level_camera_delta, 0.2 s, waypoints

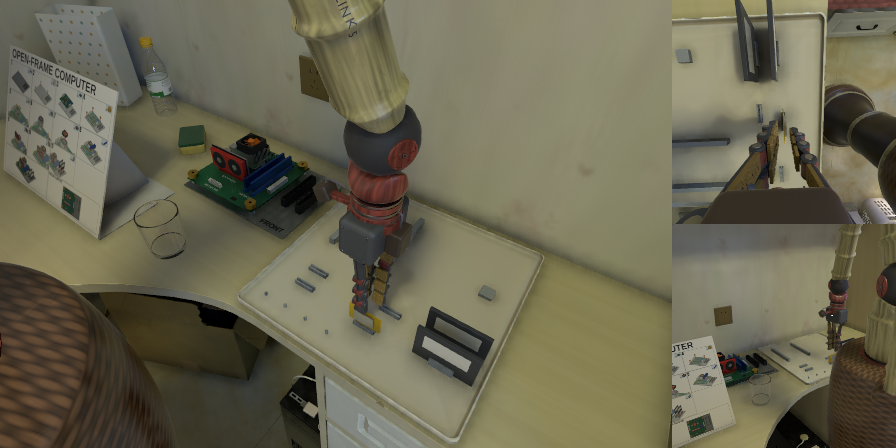R 45 507 385, -1 100 0, -59 -1 -81, 18. Base. Camera 1379, 0 68 73, 100 0 0

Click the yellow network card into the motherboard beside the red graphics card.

R501510499500500499500 B500499500
